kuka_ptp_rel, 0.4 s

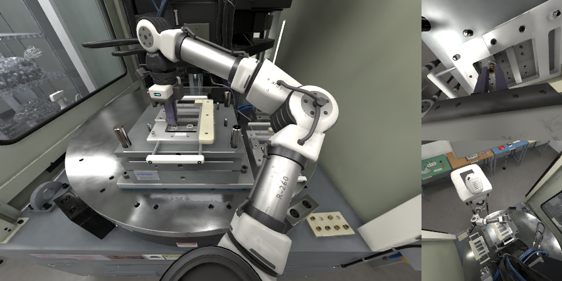R joints 40 118 -68 97 122 -106 -12, 660 126 440, 0 0 -100, 98 -18 0, 14. Torso joints 686. Base. Head 0 40. Camera 255 0 686, 77 0 -64, 0 -100 0

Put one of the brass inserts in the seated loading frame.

PTP_REL {A1 0.09, A2 -0.52, A3 -0.28, A4 0.78, A5 -0.40, A6 0.49, A7 0.32}
GRIP(0.0)
